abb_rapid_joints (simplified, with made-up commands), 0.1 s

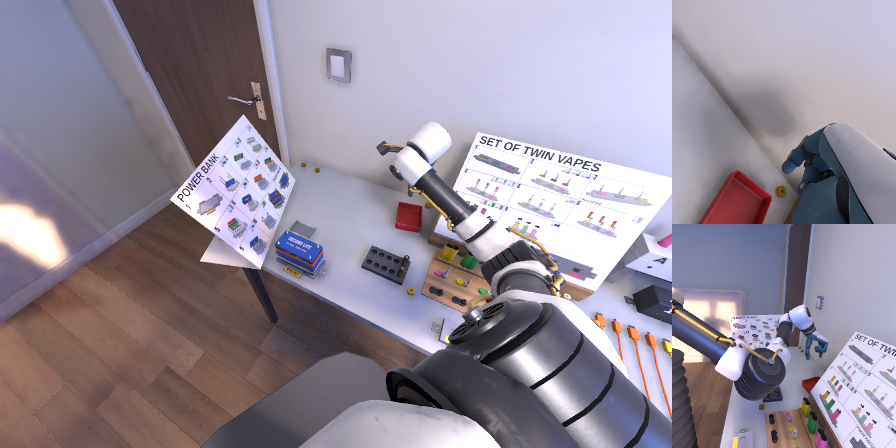R joints 13 55 101 25 -88 47, 448 -564 163, -8 -7 -99, 72 -70 -1, 40, tips 15 7 124, 15 81 125, 6 43 74, -10 40 66, -22 39 60. Torso joints 348. Base. Head -32 47. Camera 75 -49 646, 55 -36 -75, -53 -85 2
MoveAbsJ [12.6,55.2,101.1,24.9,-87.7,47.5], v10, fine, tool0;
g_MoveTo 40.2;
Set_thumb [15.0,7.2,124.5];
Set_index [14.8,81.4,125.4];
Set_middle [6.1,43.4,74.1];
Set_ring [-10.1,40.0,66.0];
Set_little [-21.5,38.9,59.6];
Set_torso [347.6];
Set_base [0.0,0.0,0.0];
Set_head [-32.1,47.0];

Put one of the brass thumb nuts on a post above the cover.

MoveAbsJ [17.7,54.2,90.5,21.7,-85.3,40.6], v500, fine, tool0;
g_MoveTo 25.1;
Set_thumb [15.0,18.2,124.5];
Set_index [14.8,70.4,125.4];
Set_middle [6.0,43.1,74.1];
Set_ring [-10.2,40.0,65.6];
Set_little [-20.9,39.0,59.0];
Set_head [-32.0,47.0];
